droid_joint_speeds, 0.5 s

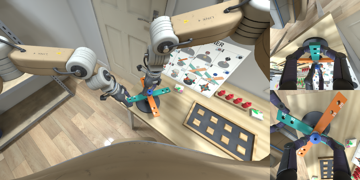R joints 102 6 -111 95 -69 9 -132, 369 -99 121, 0 0 -100, 66 -75 0, 25, tips 0 -20 145, 0 22 146. L joints 86 15 -102 107 -54 -14 10, 344 7 93, 10 -42 -90, 97 23 0, 24, tips 0 20 146, 0 -20 146. Torso joints 531. Base. Camera 90 -4 587, 54 -3 -84, -6 -100 0

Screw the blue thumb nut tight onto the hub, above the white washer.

[-0.01, 0.00, 0.02, -0.03, -0.02, 0.00, 2.00, 0.92, 0.000, 0.000, 0.000, 0.000, 0.000, 0.000, 0.00, 0.00, 0.00, 0.00, 0.00, 0.00, 0.00, 0.93, 0.000, 0.000, 0.000, 0.000, 0.000, 0.000, -0.002, 0.000, 0.000, 0.000]
